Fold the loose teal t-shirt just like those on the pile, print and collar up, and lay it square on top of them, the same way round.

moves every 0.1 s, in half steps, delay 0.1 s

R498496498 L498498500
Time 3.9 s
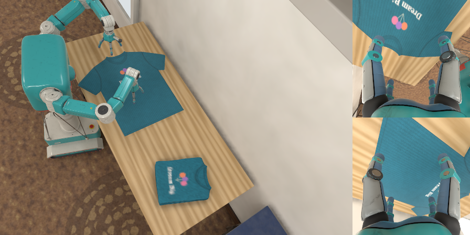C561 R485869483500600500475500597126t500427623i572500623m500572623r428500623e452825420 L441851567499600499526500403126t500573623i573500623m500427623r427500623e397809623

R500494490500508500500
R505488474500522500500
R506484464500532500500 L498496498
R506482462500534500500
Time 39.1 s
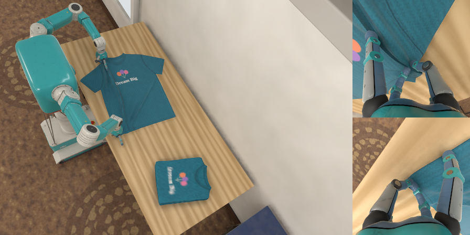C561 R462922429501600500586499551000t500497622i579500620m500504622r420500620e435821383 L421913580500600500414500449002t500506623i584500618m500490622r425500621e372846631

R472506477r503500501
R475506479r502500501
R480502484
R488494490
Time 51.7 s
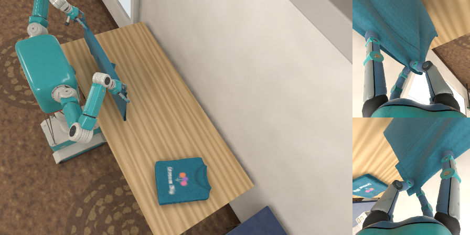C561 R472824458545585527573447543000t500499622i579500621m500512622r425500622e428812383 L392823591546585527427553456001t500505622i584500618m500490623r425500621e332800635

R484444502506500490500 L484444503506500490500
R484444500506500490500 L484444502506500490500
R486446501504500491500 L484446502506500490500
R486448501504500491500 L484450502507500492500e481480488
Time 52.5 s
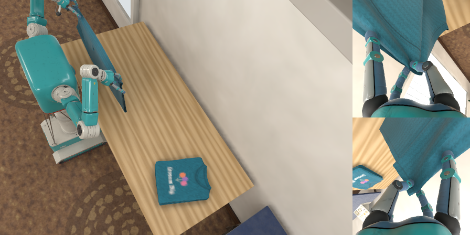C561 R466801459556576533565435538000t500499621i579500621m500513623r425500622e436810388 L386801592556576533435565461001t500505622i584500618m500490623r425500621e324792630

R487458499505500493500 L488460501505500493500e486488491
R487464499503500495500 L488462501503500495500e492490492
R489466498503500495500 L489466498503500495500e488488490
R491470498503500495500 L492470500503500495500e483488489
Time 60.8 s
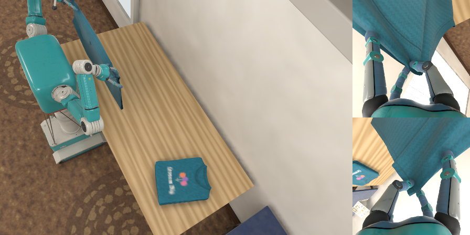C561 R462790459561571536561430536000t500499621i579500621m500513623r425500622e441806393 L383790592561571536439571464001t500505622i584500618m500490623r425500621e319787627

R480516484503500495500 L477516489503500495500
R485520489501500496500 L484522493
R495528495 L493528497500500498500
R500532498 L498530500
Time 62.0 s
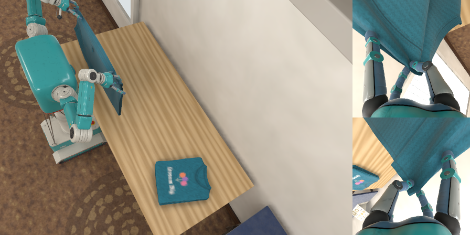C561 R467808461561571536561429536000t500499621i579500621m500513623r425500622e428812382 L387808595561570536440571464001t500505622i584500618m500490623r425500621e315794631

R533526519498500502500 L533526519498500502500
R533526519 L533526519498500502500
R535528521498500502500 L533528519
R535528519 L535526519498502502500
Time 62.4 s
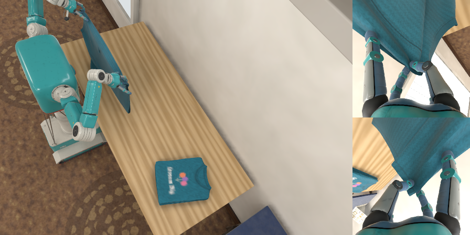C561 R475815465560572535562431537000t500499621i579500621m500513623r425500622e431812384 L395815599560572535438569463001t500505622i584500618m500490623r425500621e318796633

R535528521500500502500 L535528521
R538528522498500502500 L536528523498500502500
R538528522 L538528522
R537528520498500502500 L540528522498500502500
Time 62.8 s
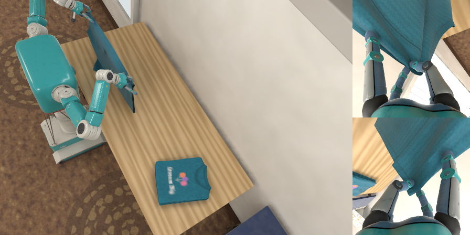C561 R483822470558574534563432538000t500499621i579500621m500513623r425500622e436812387 L404822604558574534437568463001t500505622i584500618m500490623r425500621e322799635

R537528520 L537528520e517508504
R540528522498502502500 L535528521498500502500
R540528522 L538528522
R538528522498500502500 L540528524498500502500
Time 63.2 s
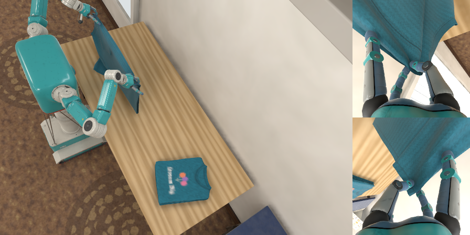C561 R492829475557575533565434538000t500499621i579500621m500513623r425500622e443813392 L412829609557575534435566462001t500505622i584500618m500490623r425500621e327801636

R538528522 L538528522498500502500
R538528522 L537528520
R538526522498500502500e526506523 L538526522498500502500
R540526522 L538526522
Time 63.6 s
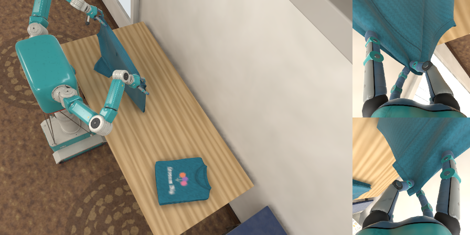C561 R501836481556576533566436539000t500499621i579500621m500513623r425500622e450816397 L421836615555577533434564461001t500505622i584500618m500490623r425500621e332805638

R538526522 L538526522498500502500
R537528520498500502500 L537526520
R537526520 L537524520
R536526523 L536524523498500502500
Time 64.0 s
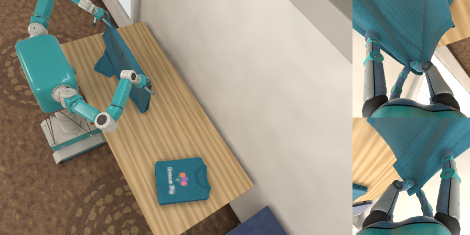C561 R510843486554578532567438540000t500499621i579500621m500513623r425500622e456818402 L430842620554578532433563460001t500505622i584500618m500490623r425500621e339808638

R535524521500500502500 L535524521
R535522519498500502500 L535524519
R535522519 L535524519498500500500e522508497
R533522519498500500500 L533522519498500502500
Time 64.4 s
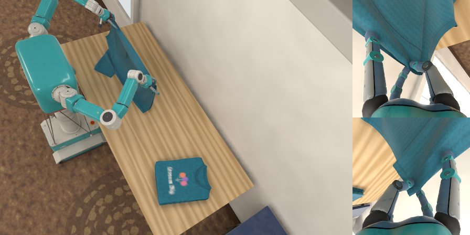C561 R518849491552579531568439540000t500499621i579500621m500513623r425500622e461821409 L438848625553579531432561460001t500505622i584500618m500490623r425500621e345811638

R531520520 L531518518
R531518520500500502500 L531518518498500500500
R529518518 L529520518498500502500
R528518516498502502500 L529518518
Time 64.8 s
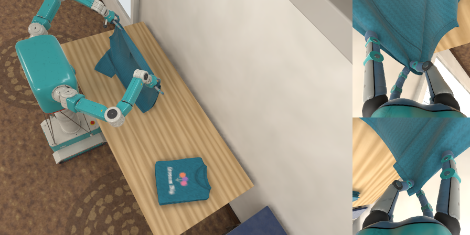C561 R525854495551580531569440541000t500499621i579500621m500513623r425500622e465825415 L446854629551580530431560459001t500505622i584500618m500490623r425500621e350813638

R528518514e512504526 L528516516500500500500
R526516515 L526516517
R524512515500500500500 L524516515500500502500
R523514513 L523514513498500502500
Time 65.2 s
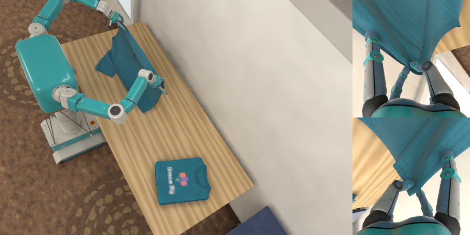C561 R532859499550581529570442541000t500499621i579500621m500513623r425500622e468826421 L452858633551581530430559459001t500505622i584500618m500490623r425500621e355816637

R523514513 L523512513
R521512512500500500500 L521512512
R519510510498500502500 L519512510500500500500
R516508509 L516510509
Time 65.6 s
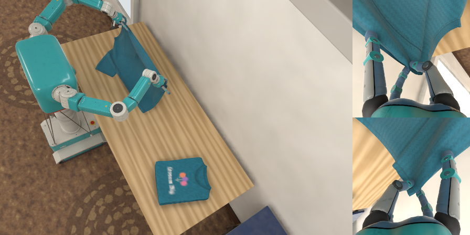C561 R537862502550582529571442541000t500499621i579500621m500513623r425500622e470829426 L458862636550582529430558458001t500505622i584500618m500490623r425500621e360819635

R510504506 L510504506
R502498502 L500498502500500500500
hold
hold
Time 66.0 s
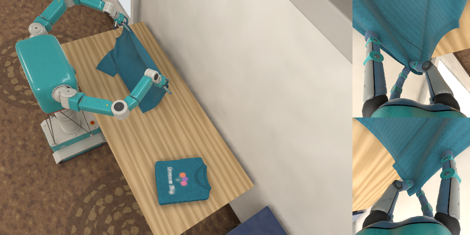C561 R539864503549582529571443542000t500499621i579500621m500513623r425500622e471830430 L460863637549582529429557458001t500505622i584500618m500490623r425500621e362820635

hold
hold
hold
hold
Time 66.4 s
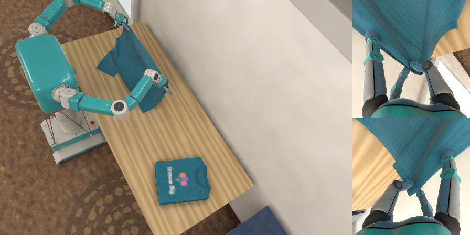C561 R539864503549582529571443542000t500499621i579500621m500513623r425500622e471830430 L460863637549582529430557458001t500505622i584500618m500490623r425500621e362820635

R500496498
hold
hold
R498496498
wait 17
R493496495 L486496493
R488496490 L474496485
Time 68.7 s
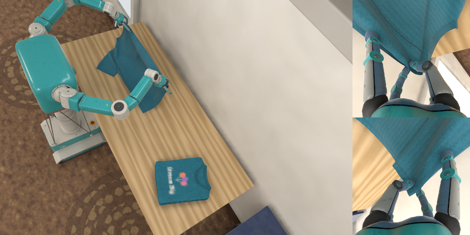C561 R539863503549582529571443542000t500499621i579500621m500513623r425500622e471830429 L459863637549582529429557458001t500505622i584500618m500490623r425500621e362820635

R483498489 L469496482
R481500488 L467498483
R479500486 L465500481
R477500487 L465500479
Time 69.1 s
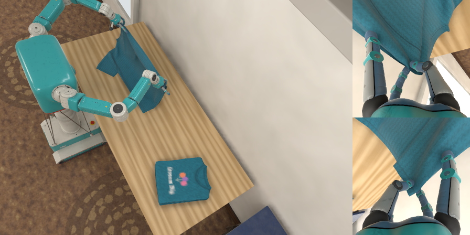C561 R536864501549582529571443542000t500499621i579500621m500513623r425500622e470830426 L453863633549582529430557458001t500505622i584500618m500490623r425500621e358819637

R472502486 L465502479
R469504482 L465506481
R469508480 L465508481
R467512479 L465512481
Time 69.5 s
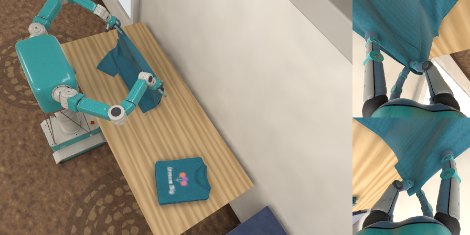C561 R530865498549582529571443541000t500499621i579500621m500513623r425500622e469829420 L446865629549582529430557458001t500505622i584500618m500490623r425500621e352819639

R467516479 L467516483
R467518481 L467518481
R469522482 L469520480
R469526482 L469524482
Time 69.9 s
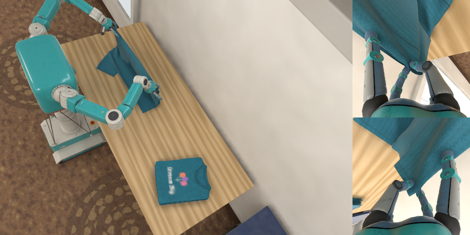C561 R523870493549582529571443541000t500499621i579500621m500513623r425500622e466830414 L439869625549582529430557458001t500505622i584500618m500490623r425500621e348819640

R469528482 L470528484
R471530482500500502500e487496478 L470528484498500500500e485504505
R471530482498500502500 L472530484
R472530484 L471532482
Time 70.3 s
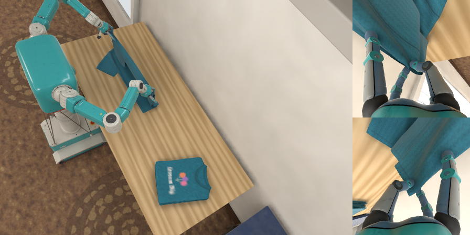C561 R516877490549582529571443542000t500499621i579500621m500513623r425500622e463830408 L432876621549582529429557458001t500505622i584500618m500490623r425500621e345821641

R472530484 L472530484500500502500
R472528484 L472528486
R472528484500500502500 L472526486498500502500
R474526483 L472526484
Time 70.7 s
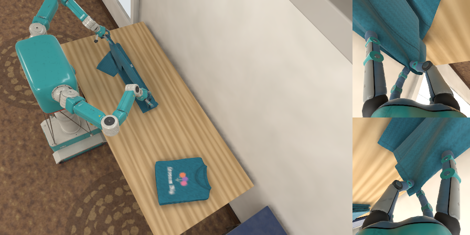C561 R510884486548583528571444542000t500499621i579500621m500513623r425500622e460831404 L427884618548583529429556458001t500505622i584500618m500490623r425500621e343824642

R476524485 L474524485
R476524485498500500500 L474522485
R477522487 L477520487
R479520486 L479522486498500500500
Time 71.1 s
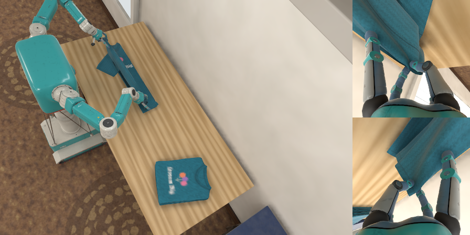C561 R505890483548583528572445542000t500499621i579500621m500513623r425500622e458831401 L421889614548583528428555458001t500505622i584500618m500490623r425500621e342826643

R481518488500500502500 L481518488
R481516490 L481516490
R483514489 L482516492
R486512491 L484512491500500502500
